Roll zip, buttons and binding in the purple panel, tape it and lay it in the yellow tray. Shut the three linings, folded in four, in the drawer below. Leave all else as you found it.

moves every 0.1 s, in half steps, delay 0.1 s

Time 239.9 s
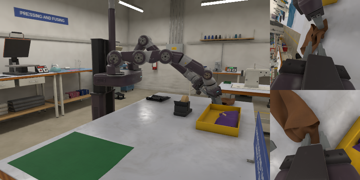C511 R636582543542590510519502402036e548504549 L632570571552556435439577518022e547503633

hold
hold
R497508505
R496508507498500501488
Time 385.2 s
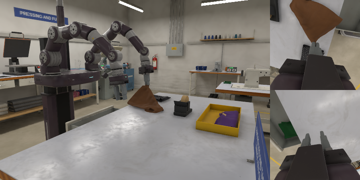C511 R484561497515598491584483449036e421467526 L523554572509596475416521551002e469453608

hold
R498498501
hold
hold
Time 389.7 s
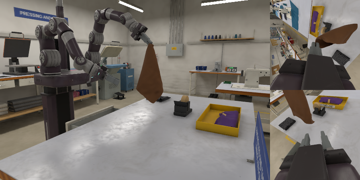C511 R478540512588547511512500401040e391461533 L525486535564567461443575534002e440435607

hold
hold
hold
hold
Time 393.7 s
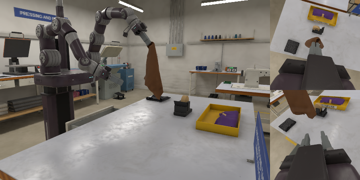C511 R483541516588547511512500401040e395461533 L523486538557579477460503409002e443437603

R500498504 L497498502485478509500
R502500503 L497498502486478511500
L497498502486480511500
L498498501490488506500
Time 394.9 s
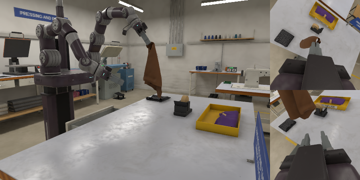C511 R484541516588547511512500401040e395461533 L523486538554581477480486403002e443437602

hold
hold
hold
hold
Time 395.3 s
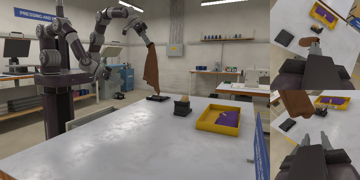C511 R484541516588547511512500401040e395461533 L523486538554581477480486403002e443437602

hold
hold
hold
hold
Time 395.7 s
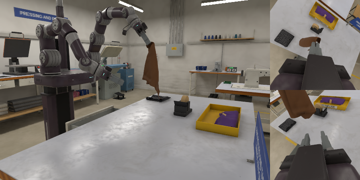C511 R484541516588547511512500401040e395461533 L523486538554581477480486403002e443437602

hold
hold
hold
hold
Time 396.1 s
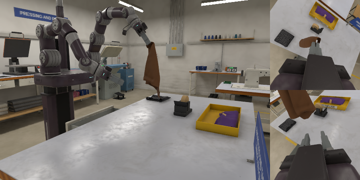C511 R484541516588547511512500401040e395461533 L523486538554581477480486403002e443437602

hold
hold
hold
hold
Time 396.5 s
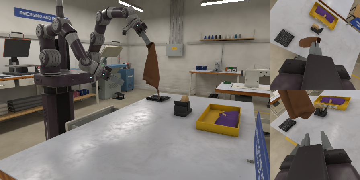C511 R484541516588547511512500401040e395461533 L523486538554581477480486403002e443437602

hold
hold
hold
hold
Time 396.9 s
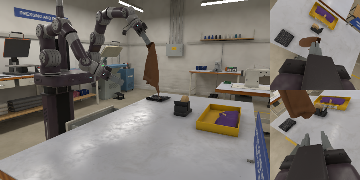C511 R484541516588547511512500401040e395461533 L523486538554581477480486403002e443437602

hold
L496498500495490503500
L495498499488482507500
L495500499485480509500
L495500499484478508500
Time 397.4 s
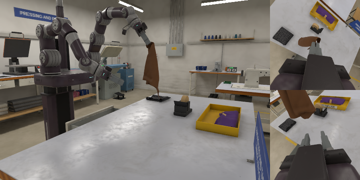C511 R484541516588547511512500401040e395461533 L522486538553581477487481403002e443438602

R499498503 L495500499484476508500
L495498499483476510500
L495500499481476511500
L495500499480474510500
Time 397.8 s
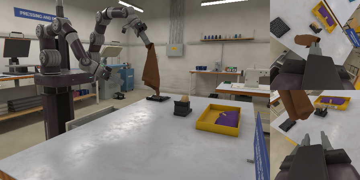C511 R484541516588547511512500401040e395461533 L522487537552582476505469405002e444438602

L492500498480474510500
L492498498481474511500
L493498497481474511500
L493500497481472511500
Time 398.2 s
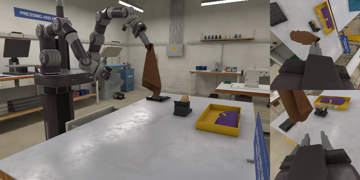C511 R484541516588547511512500401040e395461533 L520487537550582474527456414002e443437602

L493500497481472511500
L495500499482474509500
L495500499482476509500
L492500498482476509500
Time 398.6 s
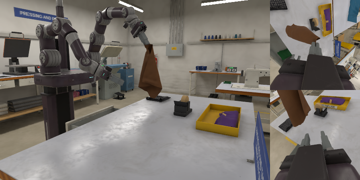C511 R484541516588547511512500401040e395461533 L520487536549582472547448429002e443437602

L495498499483478510500
L495498499485478509500
L495500499485478509500
L495500499486480508500
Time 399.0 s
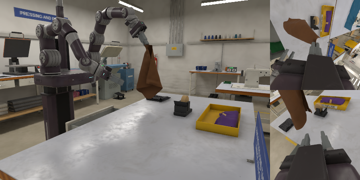C511 R484541516588547511512500401040e395461533 L519487535548582470562444445002e443437603

hold
L498498501497498499500
hold
hold
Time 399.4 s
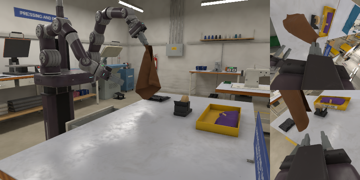C511 R484541516588547511512500401040e395461533 L518488534548582469568443455002e443437603

hold
hold
hold
hold
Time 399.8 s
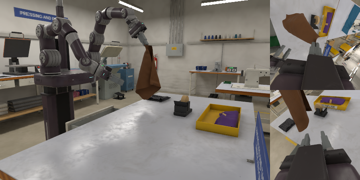C511 R484541516588547511512500401040e395461533 L518488534548582469568442455002e442437603

hold
hold
hold
hold
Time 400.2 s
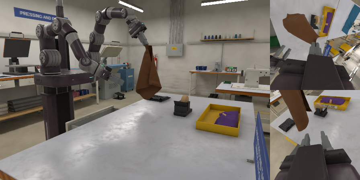C511 R484541516588547511512500401040e395461533 L518488534548582469568442455002e442437603

hold
hold
hold
hold
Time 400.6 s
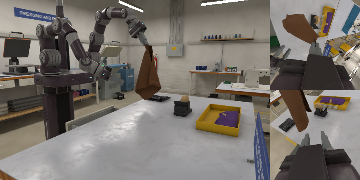C511 R484541516588547511512500401040e395461533 L518488534548582469568442455002e442437603

hold
hold
hold
hold
R511496503500496500504 L500498507500504500500
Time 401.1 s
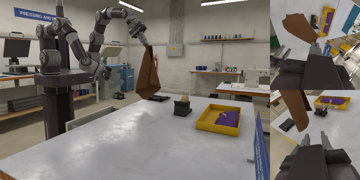C511 R484541516588547511512500401040e395461533 L518488534548582469568442455002e442437603

R525494503500492500500 L503498510498512501500
R531496505500490500500 L505498513498516501500
R532496507500490500500 L507498515500516500500
R533494508500490500500 L505498513500516500500
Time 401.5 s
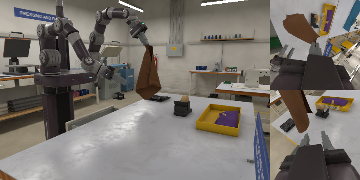C511 R489540516587547515517500401044e399462532 L519488536545582465565443450002e443436605

R534494510499490498500 L505496513500518500500
R536494513499488498500 L504496514500518500500
R535494516500488500500 L504496514500518500500
R535496516500488500500 L507498515500520500500
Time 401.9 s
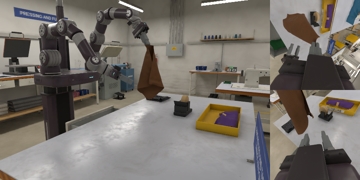C511 R497540518586547522525500403044e404464530 L521488538540582459558443442002e444436607

R535496516500490500500 L507498515500520500500
R534496517500490500500 L507498515500518500500
R532496518499490498500 L505498516500518500500
R531496516499490498500 L504498514499518498500
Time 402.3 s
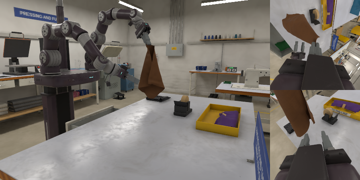C511 R505539522583547529533500406044e410466528 L523488541534582454549443434002e447436609

R528496516500490500500 L504498511497516499500
R527496514500490500500 L503498510500516500500
R524498513500492500500 L504498511500514500500
R514498508 L500498507500508500500
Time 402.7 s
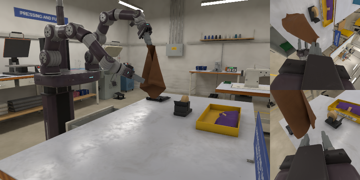C511 R512539525581547536540500409044e416469528 L524488544528582450540442428002e449437611

L498498504
hold
hold
hold
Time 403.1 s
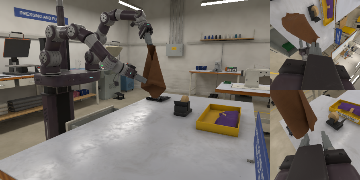C511 R514539526580547537542500409044e417470528 L525488545526582449537443427002e450437611

hold
hold
R497496499
hold
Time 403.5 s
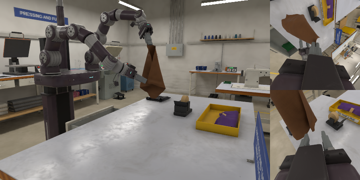C511 R514539526580547537542500409044e417470528 L525488545526582449537443427002e450437611

R497498499
hold
hold
hold
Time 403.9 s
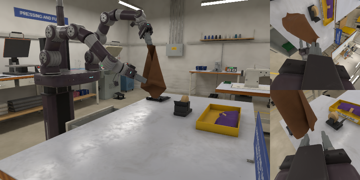C511 R514539526580547537542500409044e417470527 L525488545526582449537443427002e450437611

R498498501
hold
hold
hold
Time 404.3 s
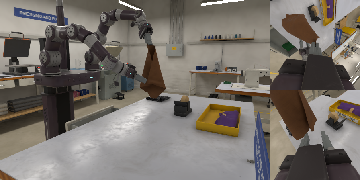C511 R514539526580547537542500409044e417470527 L525488545526582449537443427002e450437611

hold
hold
hold
hold
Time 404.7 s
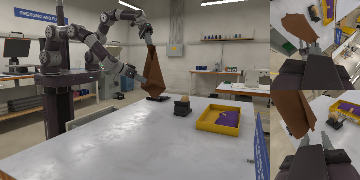C511 R514539526580547537542500409044e417470527 L525488545526582449537443427002e450437611

hold
hold
hold
hold
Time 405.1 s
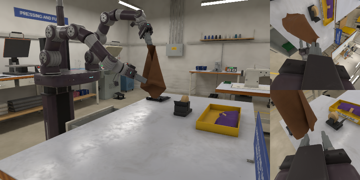C511 R514539526580547537542500409044e417470527 L525488545526582449537443427002e450437611

hold
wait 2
R516500511500498500491
R534502522
R539504526 L498498501
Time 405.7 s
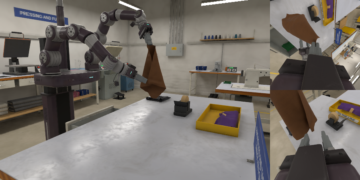C511 R516539527580547537542500409043e418471528 L524488545526582449537443427002e450437611

R538504524
R539504523
R536506521
R522502513
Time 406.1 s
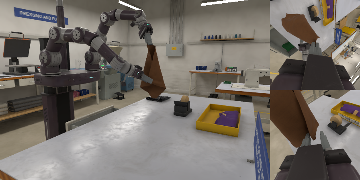C511 R525540532580547538543500410035e424475530 L525488545526582449537443427002e450437611

hold
hold
hold
hold
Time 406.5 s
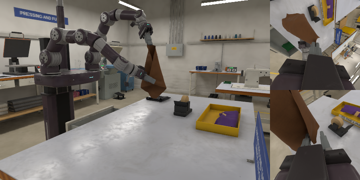C511 R528541533580547538543500410035e426477530 L525488545526582449537443427002e450437611

hold
hold
hold
hold
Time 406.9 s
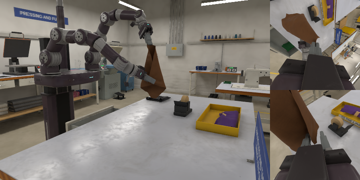C511 R528541533580547537543500409035e426477530 L525488545526582449537443427002e450437611

hold
hold
hold
hold
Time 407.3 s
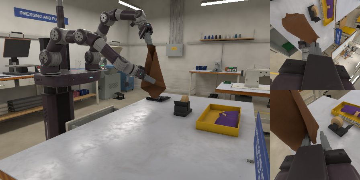C511 R528541533580547537543500409035e426477530 L525488545526582449537443427002e450437611

hold
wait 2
R498498501500500500465
hold
hold
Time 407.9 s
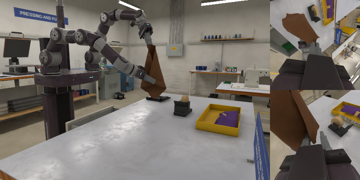C511 R528541533580547537542500409024e426477530 L525488545526582449537443427002e450437611

hold
hold
hold
hold
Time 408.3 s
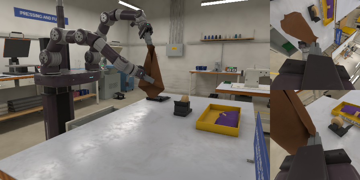C511 R528541533580547537542500409005e426477530 L525488545526582449537443427002e450437611

hold
hold
hold
hold
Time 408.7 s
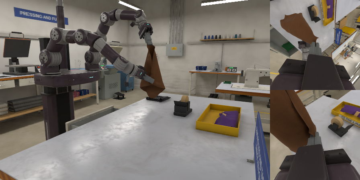C511 R528541533580547537543500409005e426477530 L525488545526582449537443427002e450437611

hold
hold
hold
hold
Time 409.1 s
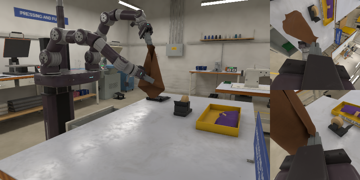C511 R528541533580547537542500409005e426477530 L525488545526582449537443427002e450437611

hold
hold
hold
hold
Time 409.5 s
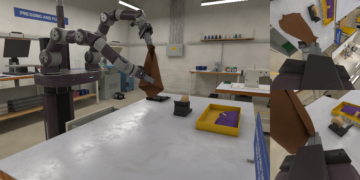C511 R528541533580547537542500409005e426477530 L525488545526582449537443427002e450437611

hold
hold
hold
hold
